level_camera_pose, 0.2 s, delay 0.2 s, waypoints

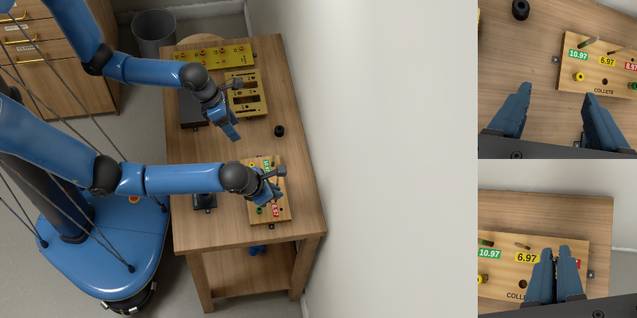R 79 1281 630, 50 84 22, 40 0 -92, 8. L -39 1264 833, 45 87 -19, 9 -26 -96, 60. Base. Camera 1398, -2 87 50, 100 2 0
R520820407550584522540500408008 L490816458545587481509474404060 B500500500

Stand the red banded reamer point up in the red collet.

R497808414550584521539500408000
